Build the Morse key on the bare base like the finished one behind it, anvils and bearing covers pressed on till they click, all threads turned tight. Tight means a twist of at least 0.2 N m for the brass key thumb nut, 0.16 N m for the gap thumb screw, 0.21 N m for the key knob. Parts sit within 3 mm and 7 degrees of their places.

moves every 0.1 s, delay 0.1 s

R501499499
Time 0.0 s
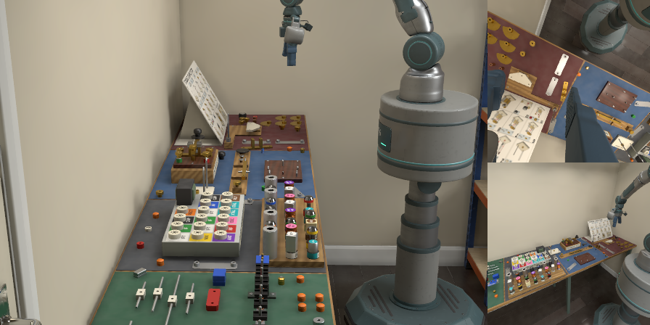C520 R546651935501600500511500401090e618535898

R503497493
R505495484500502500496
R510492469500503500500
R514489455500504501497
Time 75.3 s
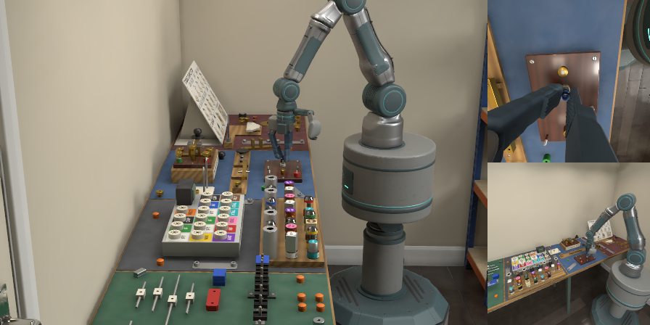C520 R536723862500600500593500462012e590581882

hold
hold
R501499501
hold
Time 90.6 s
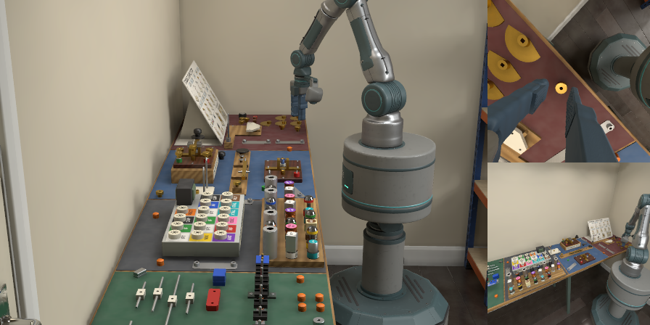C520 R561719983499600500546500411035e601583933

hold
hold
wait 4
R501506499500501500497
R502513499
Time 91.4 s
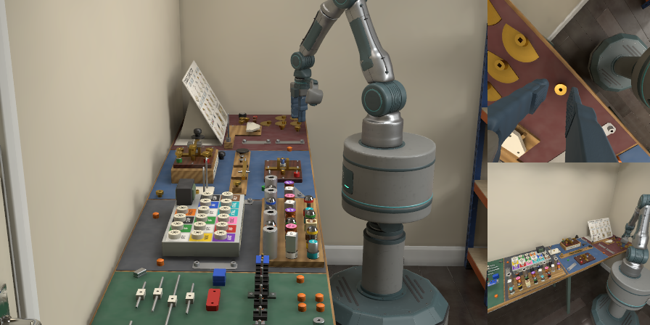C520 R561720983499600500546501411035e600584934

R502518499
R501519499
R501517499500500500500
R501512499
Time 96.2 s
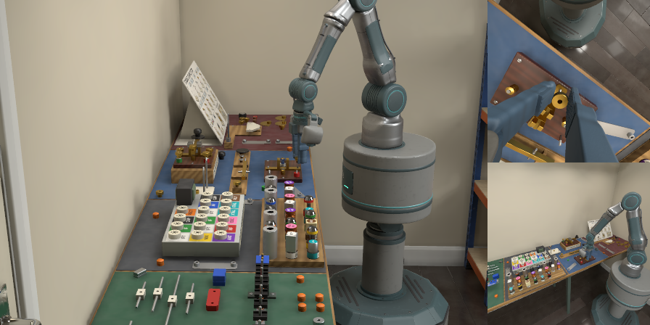C520 R550721849500600500530500405023e598579878

hold
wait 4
R500499502
hold
hold
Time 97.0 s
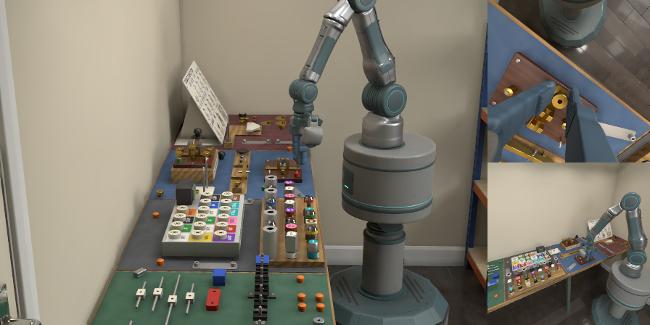C520 R550721849500600500530500405023e598579878

hold
R501499501
R500501502
R499504502
R500505502
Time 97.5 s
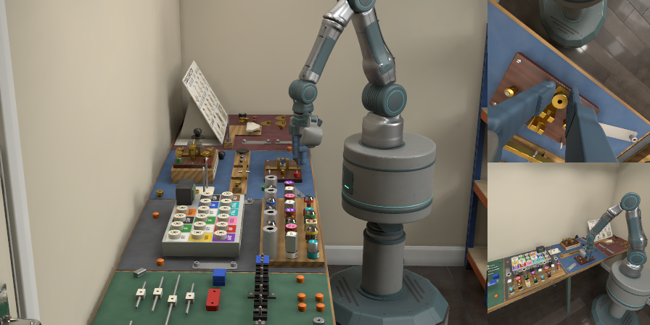C520 R549723850500600500530500405023e597580878

R501504501
R501502501
R501501501
R500501501
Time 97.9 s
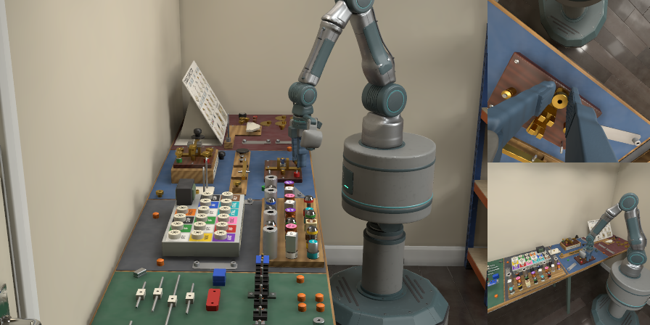C520 R549724850500600500530500405023e595580877

hold
R501500501500501500500
hold
hold
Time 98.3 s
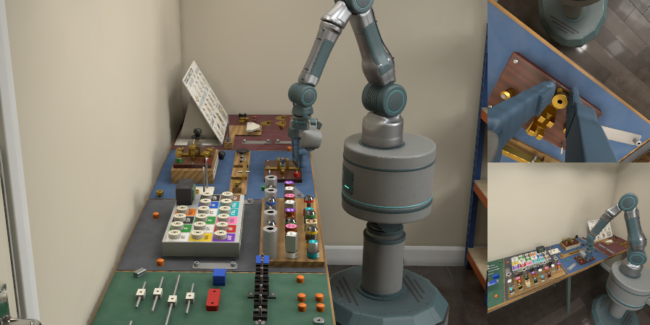C520 R549724850500600500529500404023e595580877

R500500500500509500500
R499500499500518500500
R499500499500522500500
R499500499500520500510
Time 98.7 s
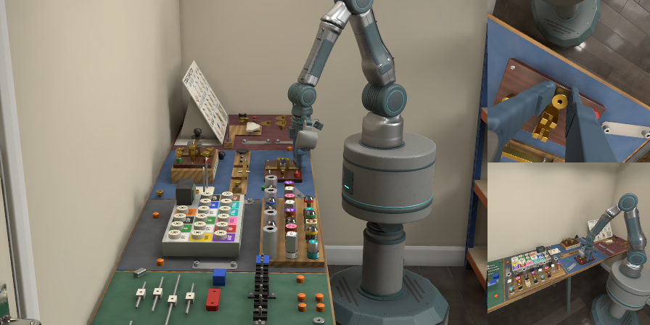C520 R549724849500600500509500400023e595581876

R500500500500513500500
hold
R504499504
R505498507
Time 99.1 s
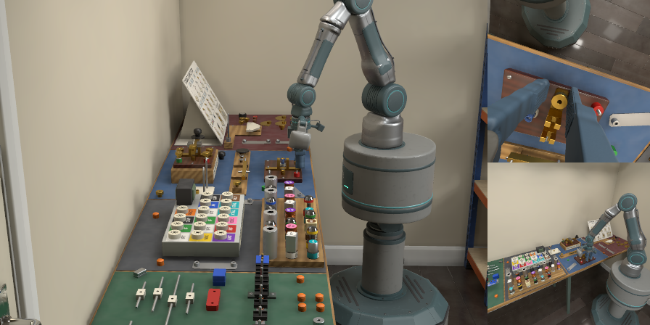C520 R549725849500600500498500400033e595581876

R495498507500500500492
R484498506
R483498498
R494498491
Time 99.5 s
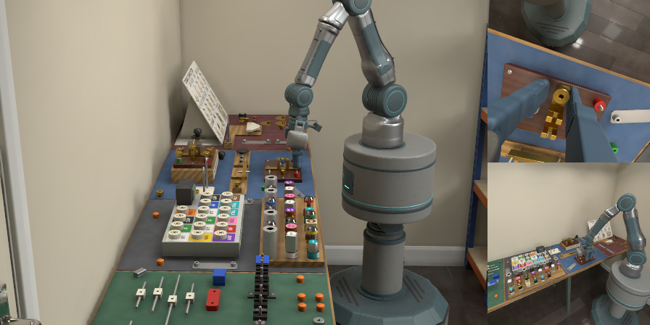C520 R545725849500600500498500400028e593581876

R511498491
R521499495
R518499504
R507499511
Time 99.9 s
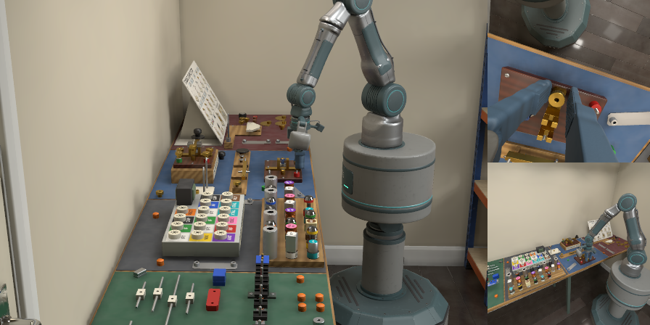C520 R550725848500600500498500400027e595581876

R490499510
R479499506
R482499499
R495498491
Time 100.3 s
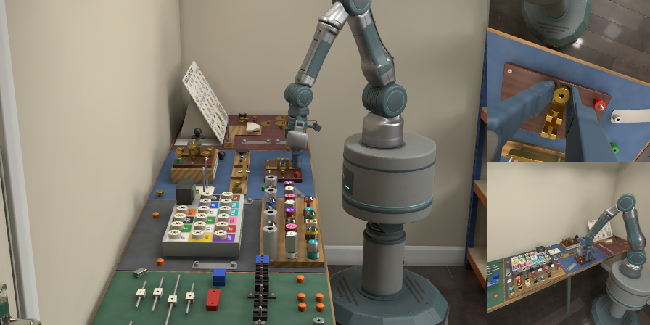C520 R545725849500600500498500400025e593581876

R512498490
R522499495
R519499504
R507499511
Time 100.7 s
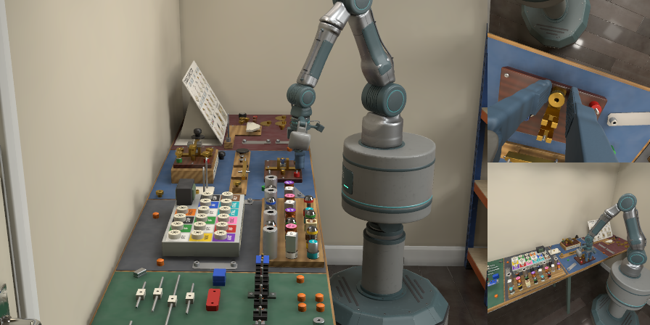C520 R549725848500600500498500400029e594581875

R490499510
R479499506
R482499499
R495499491
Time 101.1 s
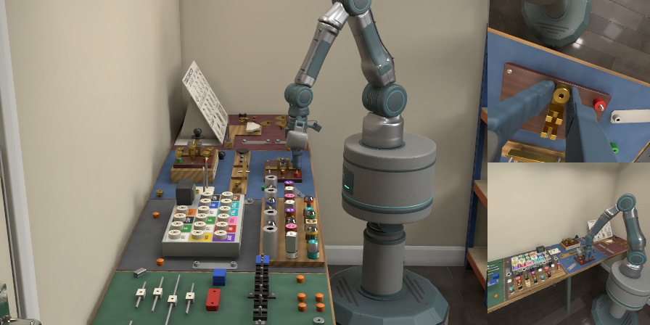C520 R544725849500600500498500400025e592582876

R512498490
R522499495
R519499504
R507499511
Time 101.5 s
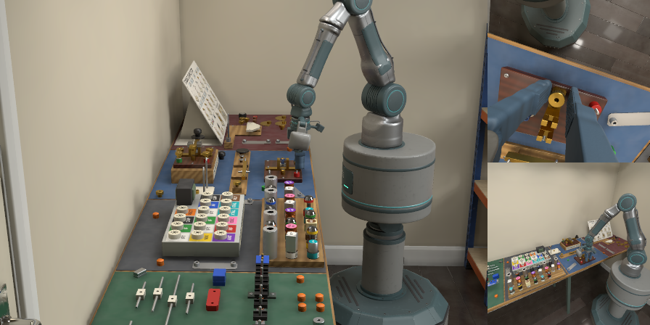C520 R550725848500600500498500400027e595581876

R490499510
R479499506
R482499498
R495498491
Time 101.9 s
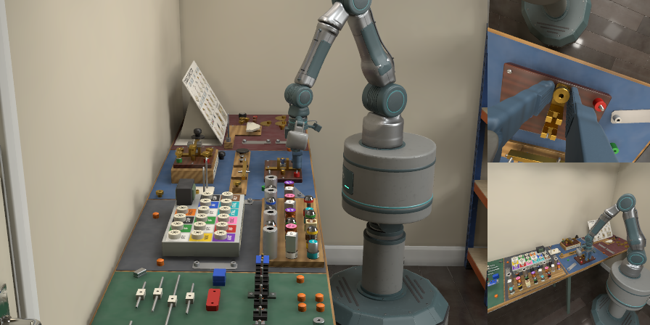C520 R545725849500600500498500400025e593581876

R512498490
R522499495
R519499504
R507499511
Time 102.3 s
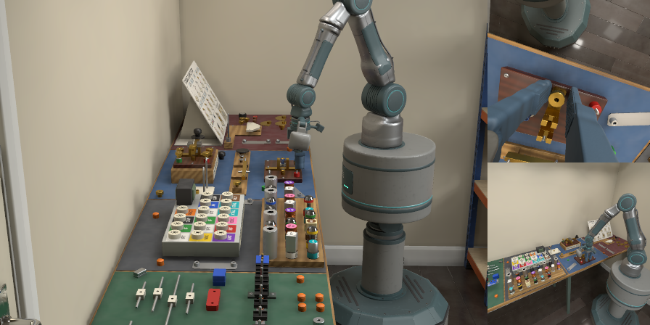C520 R549725848500600500498500400029e594581875

R490499510
R479499506
R483499498
R495499491
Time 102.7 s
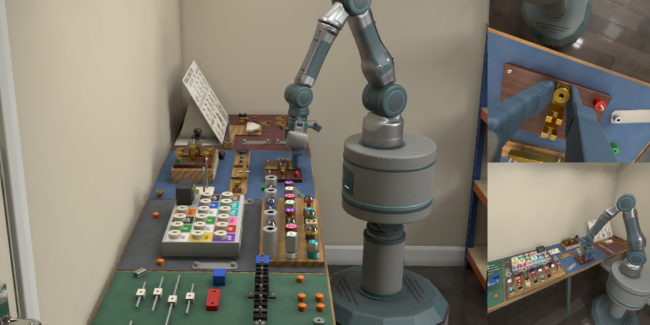C520 R544725849500600500498500400025e592582876

R512499490
R521499495
R518499504
R507499511
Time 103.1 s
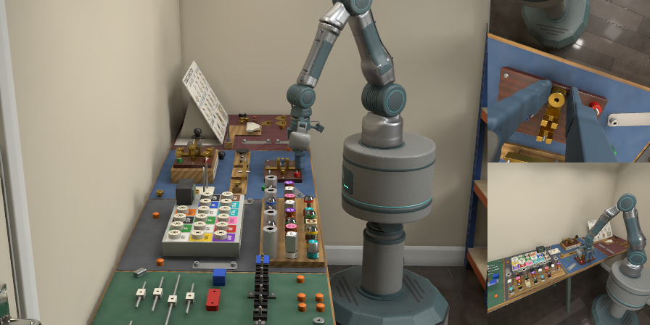C520 R550725848500600500498500400027e595581876

R491499510
R480499506
R482499498
R495499491
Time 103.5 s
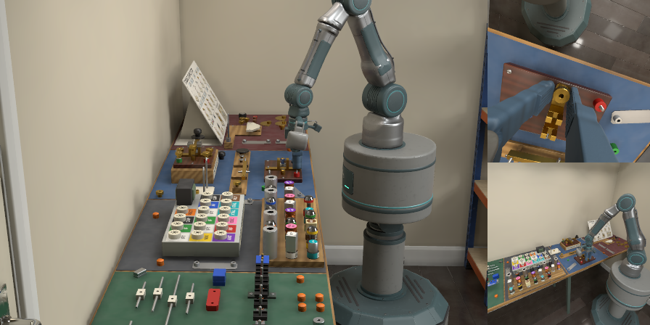C520 R545725849500600500498500400025e593581876

R512498491
R522499494
R518499496
hold
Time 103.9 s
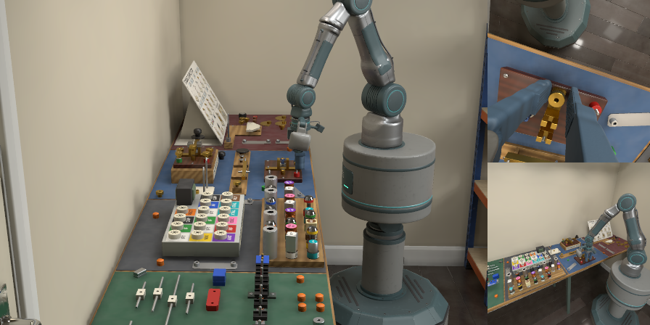C520 R549725848500600500498500400030e594581875

hold
R500498496499500500507
hold
hold
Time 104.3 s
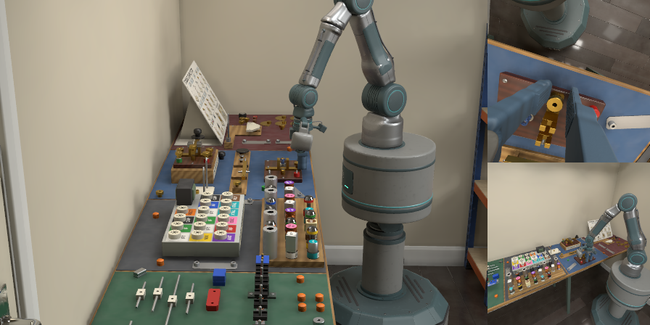C520 R550725847501600500497500400029e595581875

hold
R500499505
R498499512
R488499511
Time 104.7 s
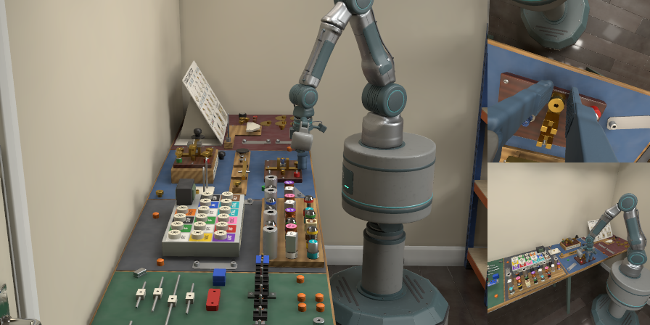C520 R550725849500600499498499400026e595581876

R480499506501500500500
R483498498
R495498491
R511499491
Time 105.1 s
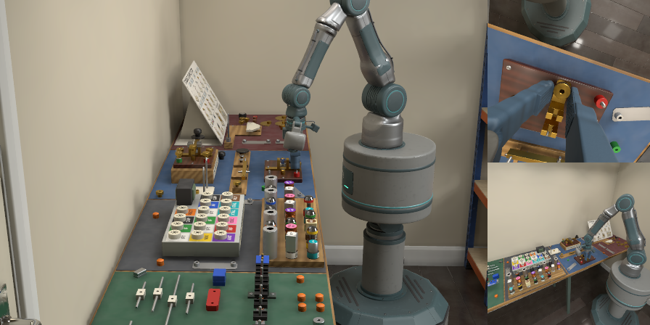C520 R544725848501600500498500400028e591582875

R521499495
R519499504
R508499512
R490499511
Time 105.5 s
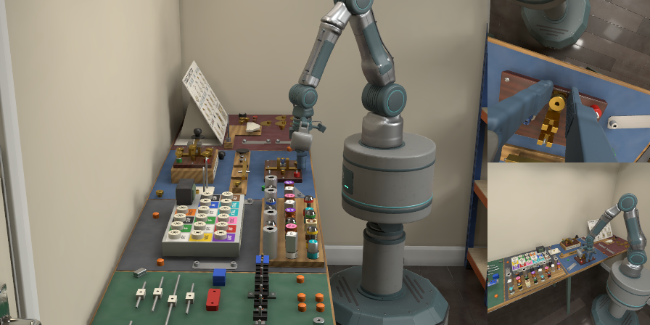C520 R550725849500600500498500400026e595581876

R479499506
R482499498
R495499491
R512499490
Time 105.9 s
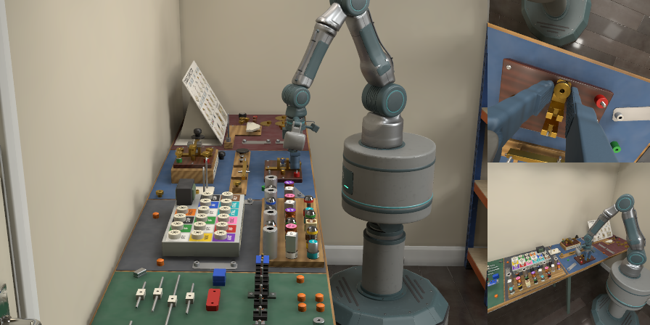C520 R544725848501600500498500400027e591582876

R522499496
R519499505
R507499511
R490499510
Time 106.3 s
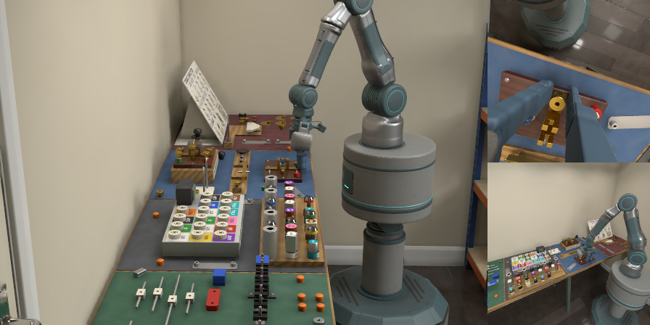C520 R550725849500600500498500400026e595581876

R480499506
R483499498
R495499491
R511499491
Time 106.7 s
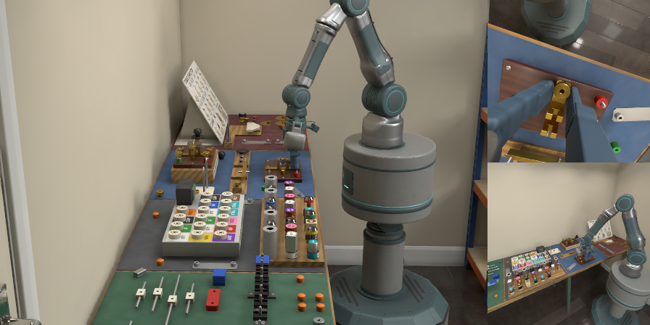C520 R544726848501600500498500400027e591582876

R522499495
R519499504
R507499512
R491499511
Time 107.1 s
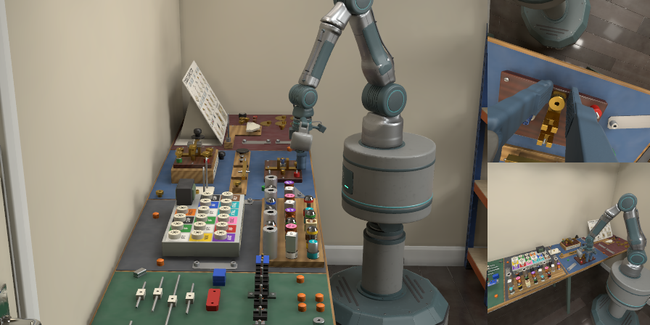C520 R550726849500600500498500400026e594581875

R479499506
R480499498
R492499491
R511499491
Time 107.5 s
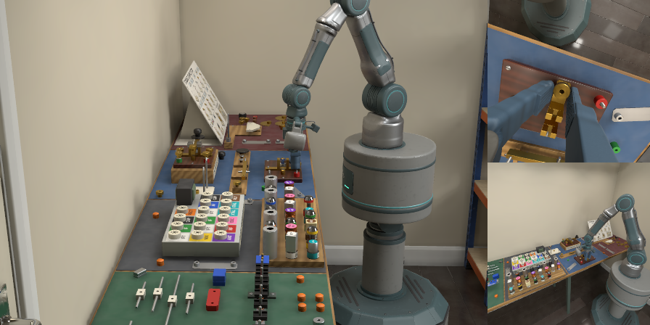C520 R544726848501600500498500400027e591582876

R522499495
R520499505
R509499512
R492499510
